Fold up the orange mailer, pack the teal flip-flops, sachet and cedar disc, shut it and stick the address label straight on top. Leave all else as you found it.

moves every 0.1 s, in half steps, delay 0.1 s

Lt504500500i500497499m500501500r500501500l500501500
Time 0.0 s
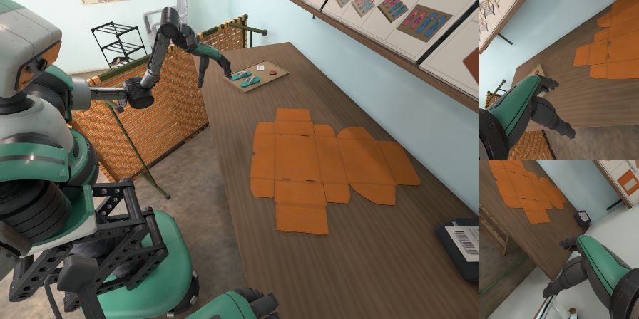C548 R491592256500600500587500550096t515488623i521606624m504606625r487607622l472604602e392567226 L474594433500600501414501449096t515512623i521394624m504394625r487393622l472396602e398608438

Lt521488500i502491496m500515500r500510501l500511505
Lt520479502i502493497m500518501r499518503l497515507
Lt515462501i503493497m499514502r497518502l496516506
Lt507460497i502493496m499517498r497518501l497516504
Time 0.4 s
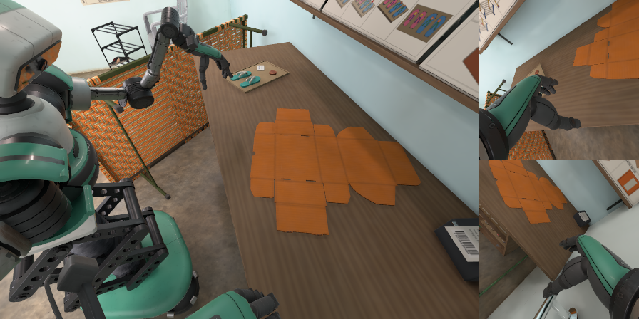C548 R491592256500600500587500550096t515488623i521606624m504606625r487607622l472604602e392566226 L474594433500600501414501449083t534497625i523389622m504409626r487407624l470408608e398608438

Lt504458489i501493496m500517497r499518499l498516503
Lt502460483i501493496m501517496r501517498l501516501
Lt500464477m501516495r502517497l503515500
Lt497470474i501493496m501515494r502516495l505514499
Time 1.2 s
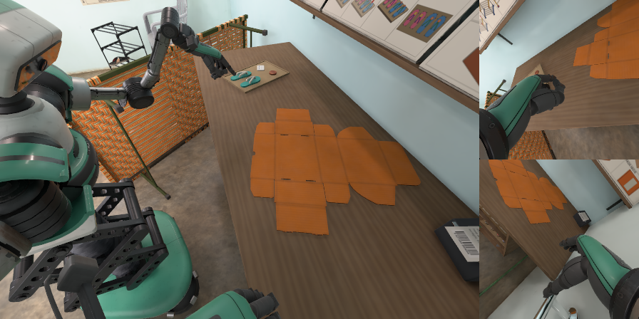C548 R491592256500600500587500550096t515488623i521606624m504606625r487607622l472604602e392567226 L474594433500600501414501449000t537417587i525376615m505449613r488450615l475446608e398608438

Rt504500500i500503499m500499500r500499500l500499500 Li501494495m500511489r502512490l504513494
Rt521512500i502509496m500485500r500490501l500489505 Lt504499498i501494495m500510489r502511490l505511493
Rt520521502i502507497m500482501r499482503l497485507 Lt504499498i501494495m500509488r501510489l507511492
Rt515538501i503507497m499486502r497482502l496484506 Lt504499498i500494495m500508488r501509488l509509492
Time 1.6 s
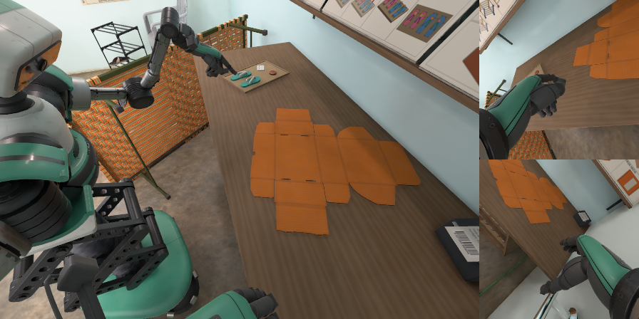C548 R491592256500600500587500550094t528495624i522610623m504597626r487600622l472598605e392567226 L474594433500600501414501449000t543416584i525373613m505463599r491466602l475464600e398608438

Rt507539497i502507496m499483498r497482501l497484504 Lt504499497i500494495m500507488r501508488l508503495
Rt504542489i501507496m500483497r499482499l498484503 Lt502501499i500494495m500505489r501507488l506501496
Rt502540483i500507496m501483496r501483498l501484501 Lt496502503i501494495m500502491r501504490l504500496
Rt500536477m501484495r502483497l503485500 Li501494494m500500493r500502492l504500496
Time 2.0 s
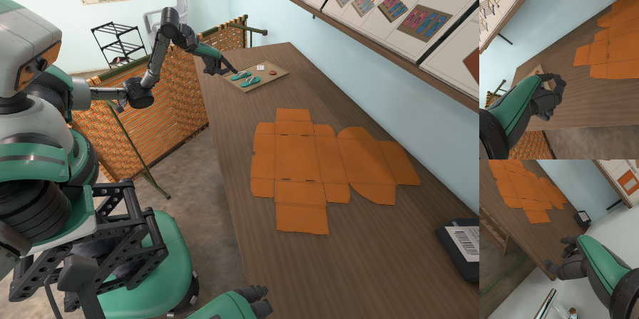C548 R491592256500600500587500550036t539544619i524615620m503575624r485576624l467577611e392567226 L474594433500600501414501449000t547415581i525369610m505472584r492476587l482470593e398608438

Rt498530474i501507496m501485494r502484495l505486499 Li501494494m500499494r500500494l504501496
Rt497521478i501507496m501485493r502484494l505486497 Lt496501501i501494494m500498495r500500494l504501495
Ri501507496m501486492r502485493l505487497 Lt497501501m500498495r500499494l504501495
Rt499505494i501507496m500487491r502486492l505487495 Li500494494m500497496r499499495l504501495
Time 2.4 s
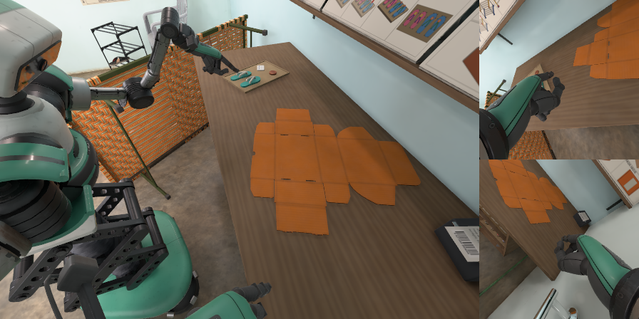C548 R491592256500600500587500550000t537580590i525622616m505556616r487555617l473557609e392567226 L474594433500600501414501449000t540417585i526365606m505470576r492476578l482471588e398608438

Rt504501496i501506495m500488490r502487491l505487494 Lt499500501i500494494m500497496r499498495l503500495
Ri500506495m501489490r502488490l504487494 Li500495494m500497496r499498495l503500495
Rt504500498i500508493m501490489r502489489l505489493 Li501495494m500497496r500498495l503500495 B502501498
Rt504501498i501510491m500491488r501490489l507489492 Li501495494m500497496r499498496l503501495 B507504494
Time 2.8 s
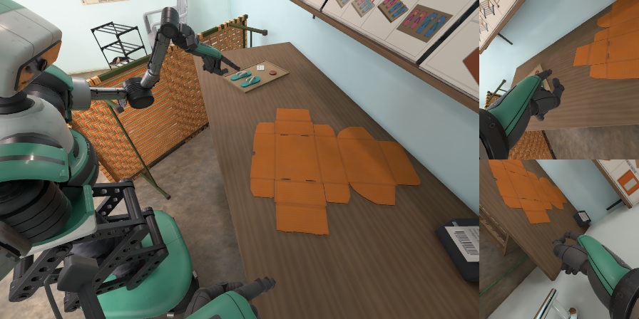C548 R491592256500600500587500550000t541583585i525630610m505540603r490537605l475542604e392567226 L474594433500600501414501449000t539417586i526360601m505466570r492473571l483472583e398608438

Rt504501498i501510491m500492488r501491488l509492492 Lm500497497r499497496l502501495 B514508488
Rt504501498i501509491m500493488r501492488l508497495 Lm500497497r499497496l502500495 B520512482
Ri501505494m500495488r501493488l507499496 Lm500496497r500497496l502500496 B526516477
Rt496498503i501503496m500498491r501496490l505499496 Lr500497496l501499496 B532518472
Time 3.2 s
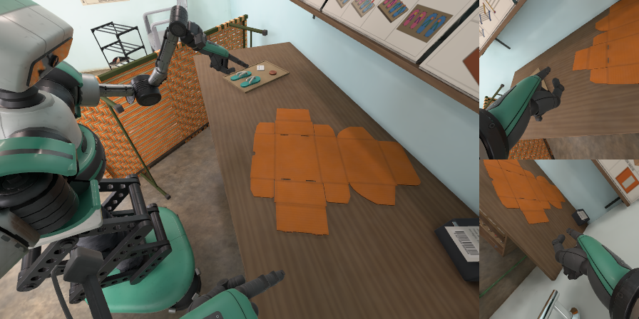C548 R491592257500600500589500546000t546585582i526642599m506530588r492526590l481531594e392567230 L482594435500600501412501453000t539417586i527355595m505462566r491469565l483473577e405608442

Ri501504495m500500493r500498492l504500496 Lr499497497l501499496 B536520468
Rt496499502m500501495r500500494l505500496 Lr499497497l501499496 B538522466
Rt497499501i500503496m500502495r500501494l505500496 Lr499497497l501499496 B540523465
Rm500502495r500501495l505499495 Lr500497497l501499496 B541523464
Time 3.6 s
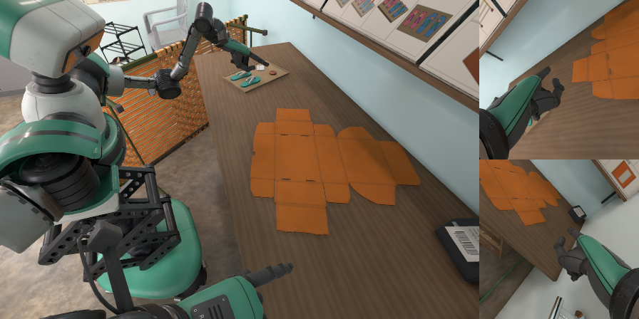C548 R493592261500600500593500537000t542583585i527645595m506529578r492524580l482530591e391567243 L501594438500600501408501462000t539417586i527355595m505460564r490465561l483472572e424608453

Rt498500501m500502496r499501495 Ll501499496 B540523465
Rm500503496r499501495l504500495 Ll501499496 B538522467
Rm500503496r499502495l504500495 Ll500499496 B534519470
Rm500503496r500502495l504500495 L499498499l500499496 B529517474
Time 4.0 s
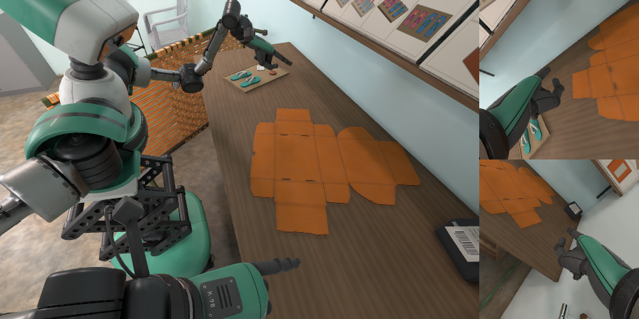C548 R495591265500600500596500528000t539583586i527644597m506533572r492526573l483529586e391567257 L521594441500600501404500471000t539417586i527355595m505460564r491463558l483471568e446608463

Rm500503496r500502495l504500495 Ll500498496 B524514478
Rm500503496r499502496l503500495 Ll500498496 B518510484
Rm500503497r499503496l503500495 Ll500498497 B511506490
Rm500504497r499503496l502500495 Ll500498497
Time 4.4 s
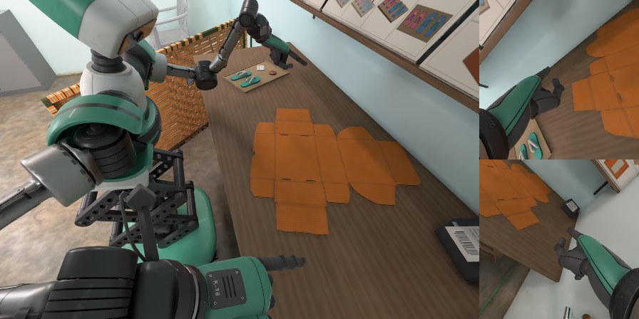C548 R496592266500600500598500522000t539583586i527644597m506537567r492529567l483528581e392567266 L532594440500600501403500477000t539417586i527355595m505460564r491463558l481469562e460608467

Rr499503496l502500495 Ll500498497
Rr499503497l501500495 Ll500498497
Rr499503497l501500495 Ll500498497
Rr500504497l501500495 Ll500497497
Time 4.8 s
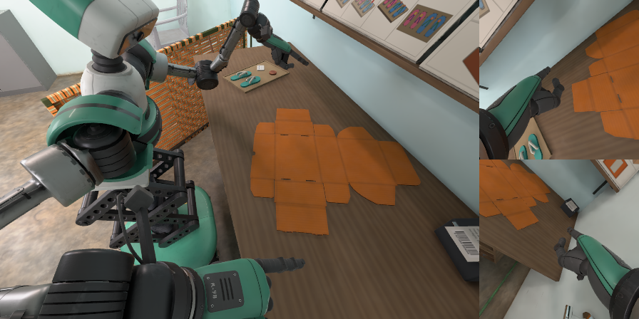C548 R495592266500600500598500521000t539583586i527644597m506540564r491534562l483528575e392566267 L532594440501600501403501477000t539417586i527355595m505460564r491463558l480467559e462608468

Rr500504497l501501495 Ll500497497
Rl501501496 Ll499497497
Rl500501496
Rl500501496
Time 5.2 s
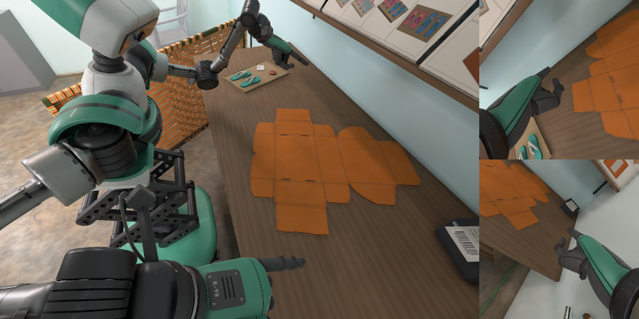C548 R496592266500600500598500522000t539583586i527644596m506540564r491538558l483528569e392567267 L533594440500600501403501477000t539417586i527355595m505460564r491463558l479463555e462608468

Rl500502496
R505502507l500502496 L503502500499502501500
R525516536499502507500l500502496 L511514502500510506500
R545530564498506511500l500502496 L521528503501516511500
R554536578498508514500l500502496 L529536504499518516500
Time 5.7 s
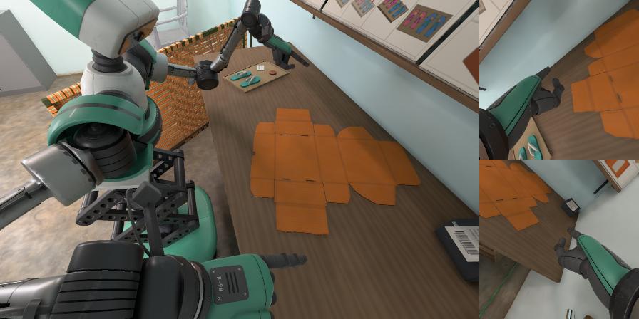C548 R497593269498600500598502521000t539583586i527644596m506540564r491538558l482531563e394565266 L533595440499600501402499481000t539417586i527355595m505460564r491463558l479462554e462608468

R555536579498506514500l500502497 L527534503499520516500
R554536578498506514500l500502497 L526532501501520514500
R552536577498506514500l500503497 L526532501501520514500
R554534575496506513500l500503497 L526532501501520514500
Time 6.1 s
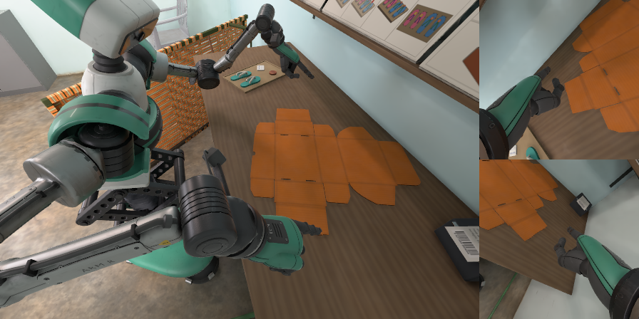C548 R509601286487599499598513516000t539583586i527644596m506540564r491538558l481533559e411560261 L539602441487599502401487495000t539417586i527355595m505460564r491463558l479462554e463606466

R554534575498506511500l499503497 L526534501499520513500e509480502
R554534575498508511500l499503498 L526534504499520513500e507474507
R554534575496508513500 L524532506501520514500e511474499
R555534576498506514500l500501499 L526532501501520514500e512472492
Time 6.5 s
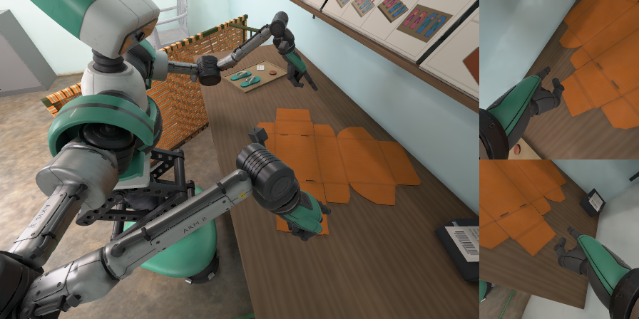C548 R521609302476597498596524511000t539583586i527645596m506540564r491538558l479537555e435565259 L544610441476597505404476510000t539417586i527355595m505460564r491463558l479462554e466601466

R555536576499506513500 L526534501499518513500e514468491
R554534578498506511500 L527532503499518513500e516460488
R546530571498504511500e594556554 L521528503501518511500e515462484
R526518542497502506500 L511516502500510506500e509480490
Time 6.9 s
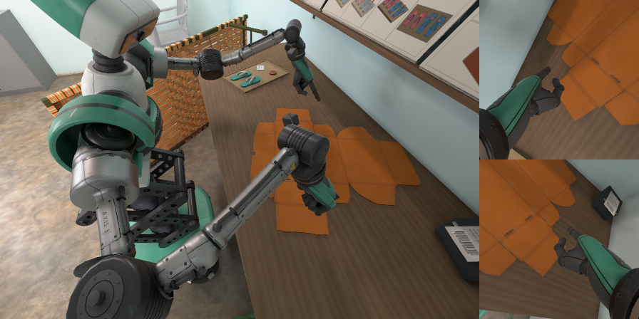C548 R532617319465594499594535505000t539583586i527645596m506540564r491538558l479538554e461582266 L550617442466594510409465524000t539417586i527355595m505460564r491463558l479462554e469594463

R509504514
R497500500500500500500 L499498499
hold
hold
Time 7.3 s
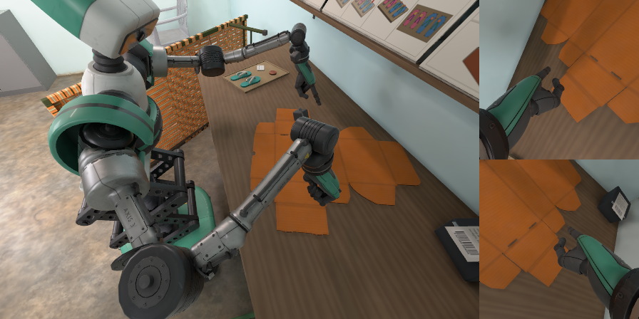C548 R536619324462593498593538504000t539583586i527645596m506540564r491538558l479538554e468586271 L551619442464593511412462528000t539417586i527355595m505460564r491463558l479462554e470591462

R506534500 L504528501
R511566499 L507554504
R510572498 L506560503
R506558500 L503552503
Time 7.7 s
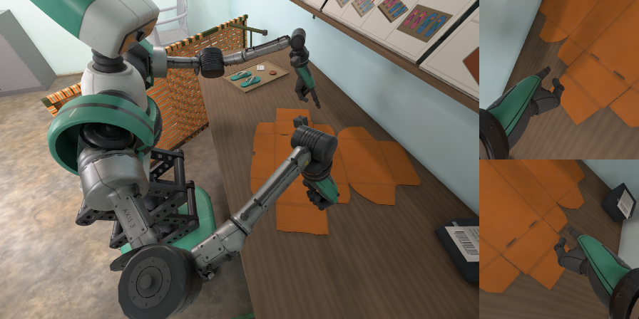C548 R537626324462592498592538504000t539583586i527645596m506540564r491538558l479538554e468587271 L552625443464593511411463528000t539417586i527355595m505460564r491463558l479462554e470593461

R500544500 L501542501
R495532503 L499534501
R490516508 L496526502
R486506512 L490522502
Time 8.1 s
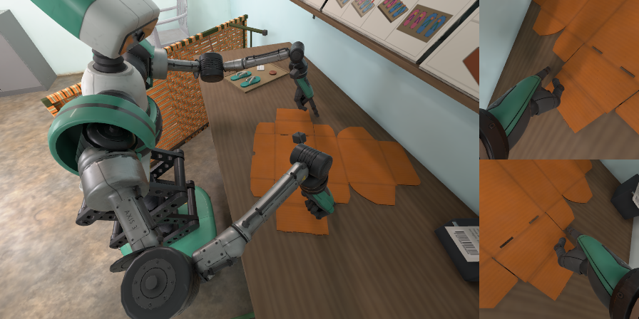C548 R537637324462593498592538504000t539583586i527645596m506540564r491538558l479538554e467589271 L553635443464593511412462528000t539417586i527355595m505460564r491463558l479462554e469597461

R484502515i501503495 L485512502i500500499
R485502516i502504494 L476510506i501499498
R490500518500498500500i503504494 L472506510500498503500i502498497
R492500517500494500500i504504494 L470504516502496504500i503497495
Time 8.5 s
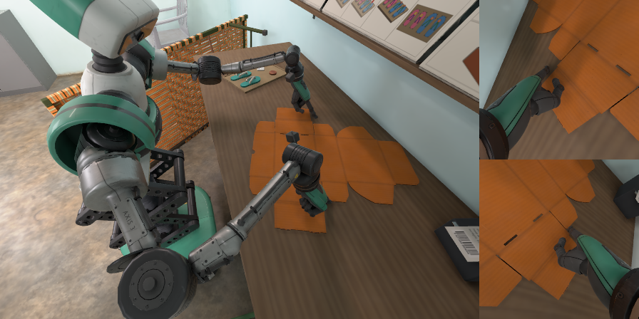C548 R535638327463593498593537504000t539583586i526647593m506540564r491538558l479538554e466590270 L550637443466593511411464528000t539417586i526352591m505460564r491463558l479462554e466602464

R490498520500492500500i504504494 L460502523502494504500i502497496
R489498525501492501500 L453502528500492503500i501500500
R489498525501492501500i500499502 L453500528500492503500i498503505
R490498520500492500500i497496506 L459500525500492503500i496509514
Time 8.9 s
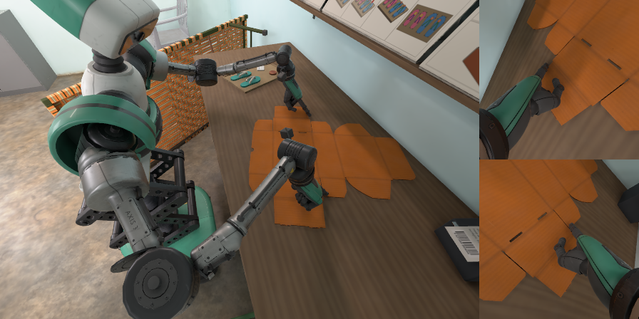C548 R532638332463593497592537508000t539583586i530651587m506540564r491538558l479538554e467590271 L542638448465593510410464524000t539417586i530348585m505460564r491463558l479462554e460607472

R490500520500492500500i497496507 L456500525500492503500i494510514
R487500523499490501500i497494508 L449500527500490503500i494511514
R485500529499488501500i498493509 L442504531500488506500i495511513e455514541
R483502533499488501500i500497504 L440506534500488506500i498510512
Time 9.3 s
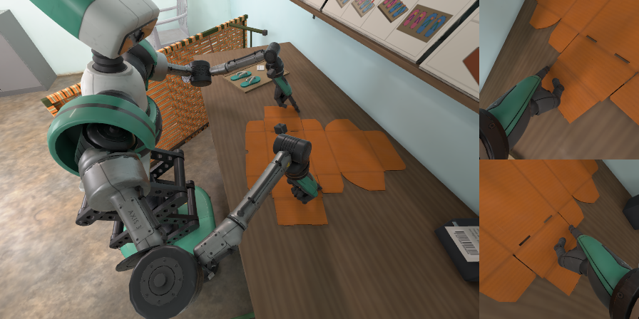C548 R530637336463593494592537514000t539583586i526647592m506540564r491538558l479538554e469592272 L533637453466594507408465518000t539417586i525353593m505460564r491463558l479462554e452612479

R483504531500490503500i504503496 L441508533500488506500i501508509
R485506529500490503500i508504494 L444508530502490507500i503503504
R485504529500488503500i510504494e512502511 L441508527500490508500i505496495
R485502532500488503500i509503494 L436508529500488508500i504495494
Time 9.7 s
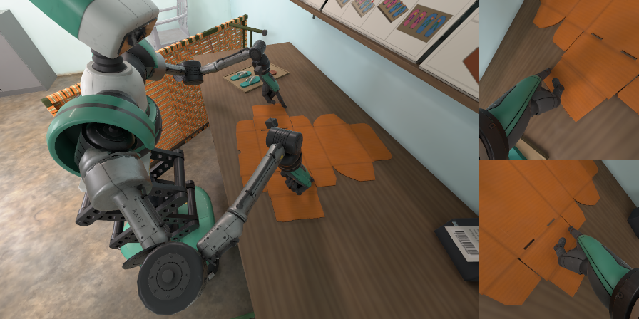C548 R527638343465593492591536521000t539583586i527647592m506540564r491538558l479538554e470593274 L521637459466594504407466511000t539417586i527357597m505460564r491463558l479462554e442614488

R485500532499488501500i507503493 L441506527502488507500i502496493
R486498528499490501500i500503495 L446502524500490506500i498497495
R488498522499492501500i493502497 L456500519499490504500i494502503
R491500519500492500500i492499503 L460500515500492503500i491510513
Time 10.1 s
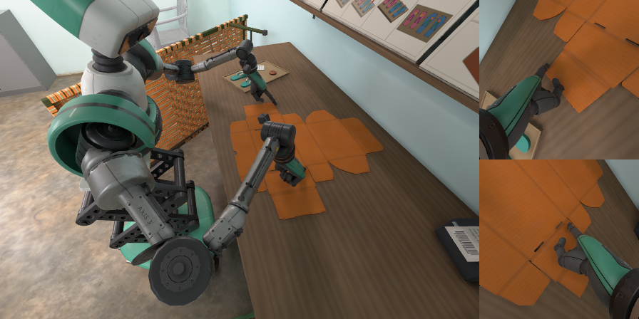C548 R524638349465593488588537528000t539583586i535649588m506540564r491538558l479538554e473594277 L508638464464593502407464503000t539417586i530349587m505460564r491463558l479462554e430615494

R490500520500492500500i495497506 L457500515500492503500i491511514
R487500523501490501500i498496505 L454502518500492503500i495512514
R490500520501492501500i500496506 L458504516500492503500i499512513
R492502515499494501500i503499502 L468506512500494506500i505512512
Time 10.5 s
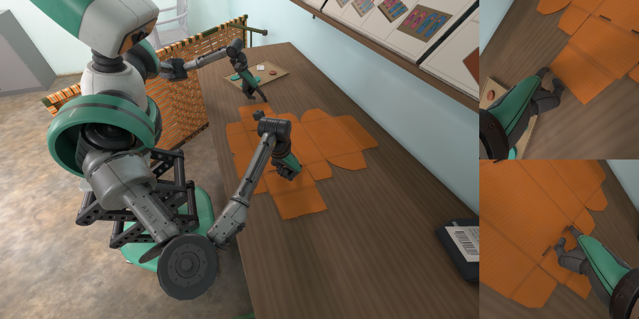C548 R522638353466593487586537534000t539583586i525647592m506540564r491538558l479538554e475596279 L499637468465594499406465498000t539417586i522355594m505460564r491463558l479462554e421614498

Ri506502497 L483506507i508511511
R497502503i508504494 Li510510510
Ri508504494 Li509508508
Ri505503494 Li507507507
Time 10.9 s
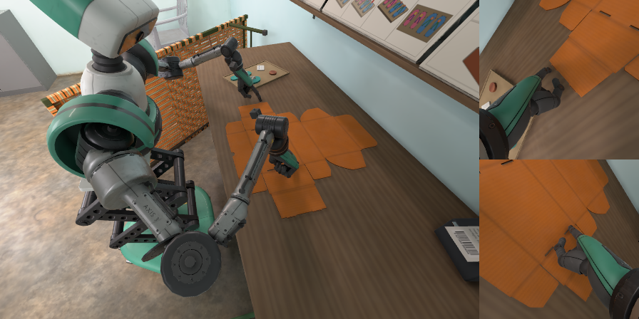C548 R521638355466593485586537536000t539583586i529648591m506540564r491538558l479538554e476596280 L495636469465594498406465495000t539417586i528358598m505460564r491463558l479462554e417614500

Ri499500500 Li503505505 B499500500
Ri494494508 Li499503503 B491500500
Ri494493510 Li496502502 B477500499
Ri493490513 Li493502502 B462500499
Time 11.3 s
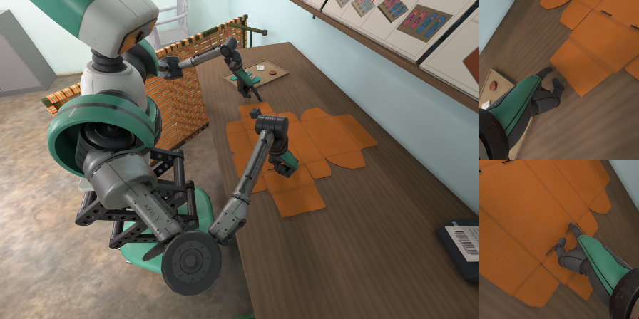C548 R520638355465593485585538536000t539583586i531650588m506540564r491538558l479538554e475596280 L495637469465594498406465494000t539417586i530356596m505460564r491463558l479462554e415613500

Ri493490512 Li493505506 B452500500
Ri495490512 Li494508509 B447500500
Ri498489511 Li499510511 B448500500
Ri503491510 Li505511511 B456500500
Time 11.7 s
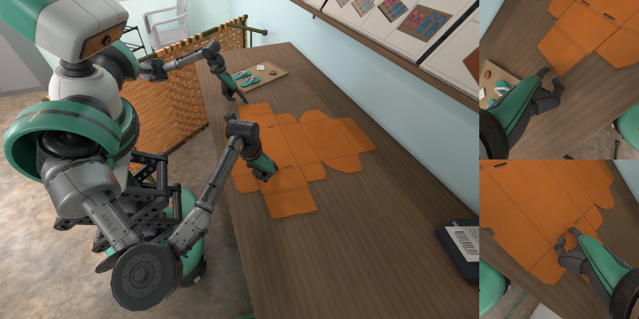C548 R501637351467593486586536536000t539583586i522643598m506540564r491538558l479538554e455596275 L475637464465593498407464495000t539417586i522355594m505460564r491463558l479462554e397614495

Ri509494507 Li510511511 B468500500
Ri512497502 Li511510509 B483500500
R504510501i513503494 Li511507506
Ri508504494 Li507504503
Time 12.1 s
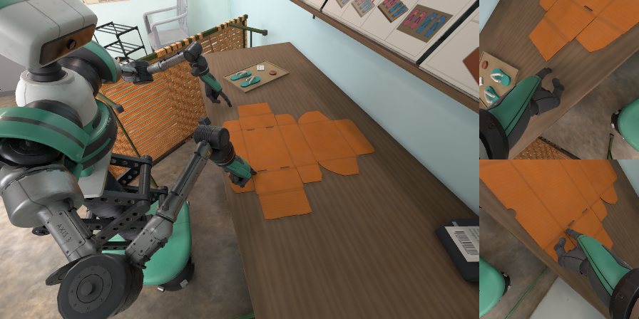C548 R486636347467593486586536536000t539583586i529640602m506540564r491538558l479538554e441596272 L460636461465594498406465495000t539417586i529360600m505460564r491463558l479462554e383614492

Ri502505494 L501512499i502499499
Ri492506494 Li497495495
Ri488506493 Li492494494
Ri488505493 Li488494493
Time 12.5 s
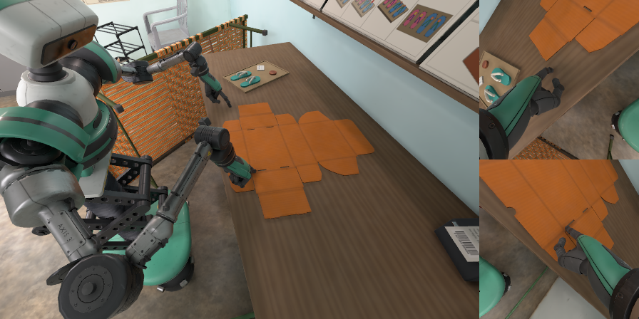C548 R486637348467593486586536536000t539583586i533644596m506540564r491538558l479538554e441596271 L460636461466594498406465495000t539417586i531359599m505460564r491463558l479462554e382614492

Ri488504493 Li488495494
Ri492504493 Li490499498
Ri499504493 Li498504505
R500498500500500500500i509502496 L500500500500500500500i507504506
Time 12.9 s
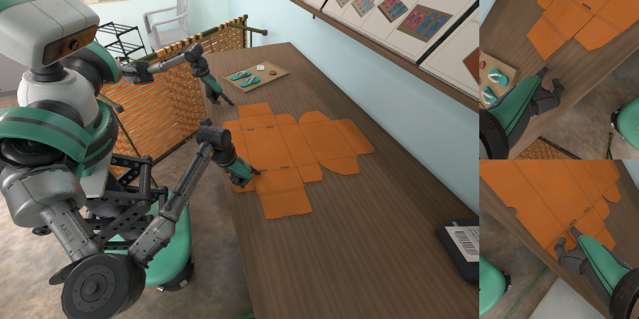C548 R487638347466593485585537536000t539583586i518649589m506540564r491538558l479538554e442596272 L461637461464593498407464496000t539417586i519351590m505460564r491463558l479462554e383614492

R500490500i509497505 L500492500i513503504
R500480500i506496506 L500482500i513499499
R517462496 L522462496500502503500i513497494
R542444489500502500500 L556442491i502496495e573466496
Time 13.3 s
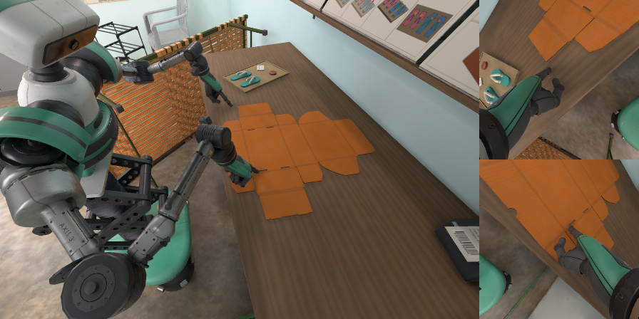C548 R487636347466593485585537536000t539583586i526646594m506540564r491538558l479538554e442596272 L461635461464593498407464496000t539417586i530356596m505460564r491463558l479462554e383613492

R566446484500504500500i500501498 L584444490499504501500i496499499e590450492
R580460480500506500500 L600460490500506500500i493501502e595462475
R588474477500506500500 L607478489500506500500i495503504
R591484477500506500500 L608488487500506500500
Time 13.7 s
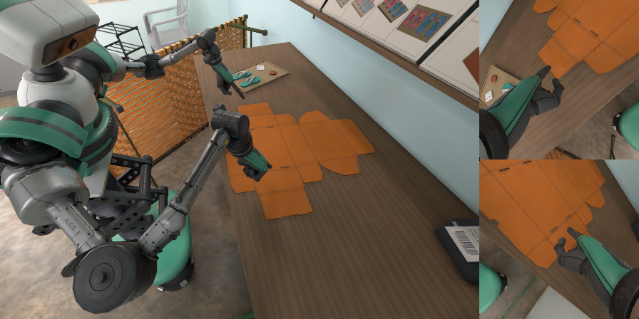C548 R500625344465593486586537534000t539583586i527644597m506540564r491538558l479538554e447593276 L477624459463593499407463498000t539417586i530354593m505460564r491463558l479462554e401606489

R592496478500506500500 L610498486501506499500
R591508477499506499500 L608508487501506499500i499501501
R581526479500506497500 L599526489
R566544484500504497500 L584546490501504499500
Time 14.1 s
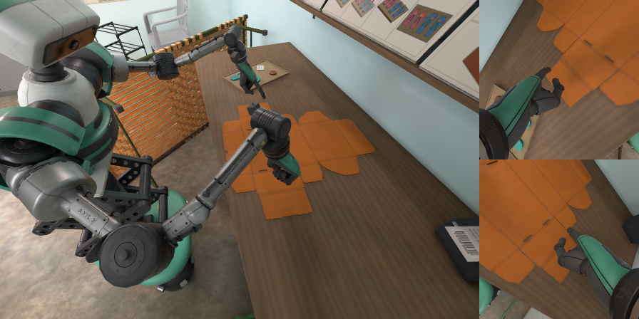C548 R519624339463592488587539530000t539583586i527644597m506540564r491538558l479538554e454592285 L500623457462592501408462502000t539417586i527356596m505460564r491463558l479462554e421600476

R539550489 L552552493
R512544495 L518546498
R497536500 L500540500
R494534500 L494536500
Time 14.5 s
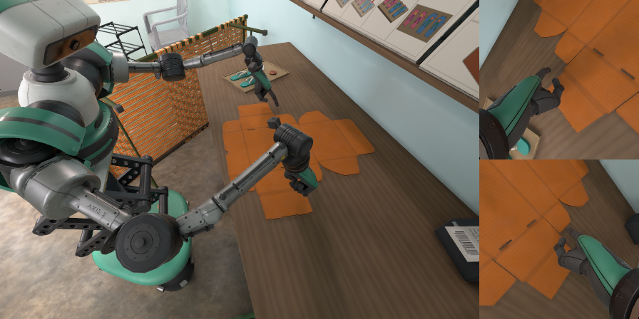C548 R528634336463592489588538529000t539583586i526644597m506540564r491538558l479538554e455595289 L513633455461592502408461504000t539417586i527357597m505460564r491463558l479462554e428598467

R492526503 L486526498
R485512508 L471516496500500500500
R479506511i502505494e494498489 L463512499i501504505
R477504514i504504494 L463508505i503509511
